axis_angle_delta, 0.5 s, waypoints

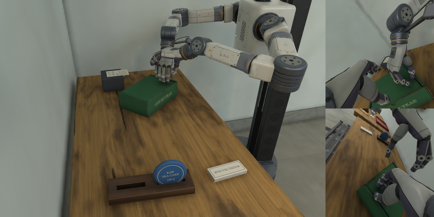R 511 132 92, 1 3 -100, 26 97 3, 14, tips 15 33 124, 21 61 126, 4 61 125, -12 62 122, -27 64 109. L 531 212 179, 34 -25 -91, -73 54 -42, 80, tips 15 -1 125, 21 -94 126, 4 -99 125, -12 -98 122, -27 -97 106. Base. Camera 606 1280 607, -5 -86 -51, -100 6 0

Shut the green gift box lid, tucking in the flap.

right position: 0.0 0.0 1.2; rotation: 0.63 0.65 -0.43 0.1; gripper: 1.5; thumb: 0.2 -0.1 0.0; index: 0.0 0.0 0.0; middle: 0.0 0.0 0.0
left position: 0.4 -0.2 0.8; rotation: -0.12 -0.66 0.74 3.4; gripper: 6.3; thumb: 0.0 -0.8 -0.1; index: 0.0 0.9 0.0; middle: 0.0 1.4 0.0; ring: -0.1 1.1 0.0; little: 0.0 1.1 0.3
base: 0.0 0.0 0.0
